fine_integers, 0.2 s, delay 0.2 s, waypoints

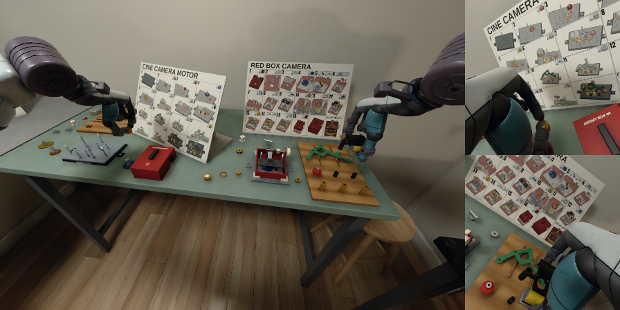R 713 -272 137, 1 0 -100, 100 -1 1, 56, tips 22 6 154, 22 110 155, 9 55 79. L 706 431 121, 5 1 -100, -99 -11 -5, 6, tips 24 -38 133, 27 -73 136, 9 -55 80. Base. Head 9 39. Camera 262 13 420, 77 12 -63, 15 -99 0
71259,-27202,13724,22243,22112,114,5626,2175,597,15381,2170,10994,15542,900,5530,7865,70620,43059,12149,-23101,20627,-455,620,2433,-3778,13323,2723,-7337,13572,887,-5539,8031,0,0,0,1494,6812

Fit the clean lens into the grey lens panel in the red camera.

71254,-27143,13785,22220,22125,196,4045,2207,2103,15384,2264,9527,15559,899,5493,7932,68031,33945,11905,-22924,21010,-484,0,2482,-4122,13190,2774,-6985,13418,886,-5540,8021,5,12,9,1367,6810
